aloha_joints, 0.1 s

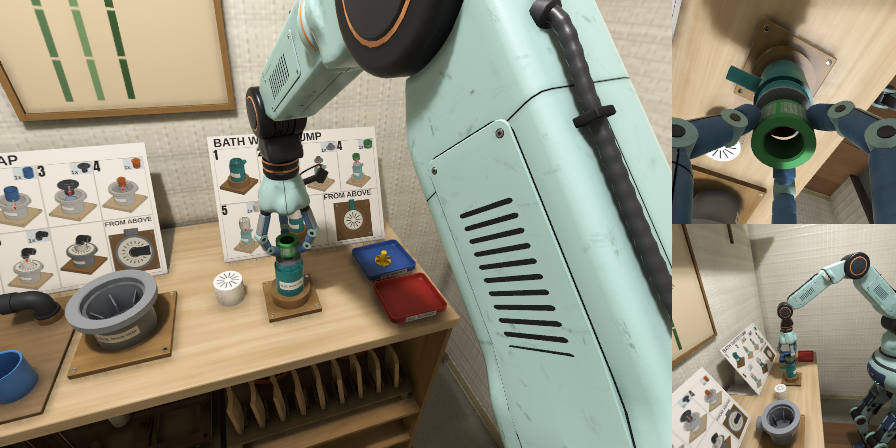R joints 4 29 87 0 57 -166, 538 -39 153, 0 -1 -100, -95 31 0, 38, tips 0 -27 146, 23 13 146, -23 14 146. Torso joints 286. Base. Camera 64 162 550, 69 -45 -57, -53 -85 3
[0.068, 0.509, 1.515, -0.003, 0.995, -2.892, 0.27, 0.000, -0.027, 0.146, 0.023, 0.013, 0.146, -0.023, 0.014, 0.146, 0.286, 0.000, 0.000, 0.000]

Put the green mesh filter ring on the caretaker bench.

[0.068, 0.494, 1.499, -0.003, 1.027, -2.892, 0.16, 0.000, -0.011, 0.140, 0.002, 0.002, 0.136, -0.004, 0.003, 0.137, 0.286, 0.000, 0.000, 0.000]
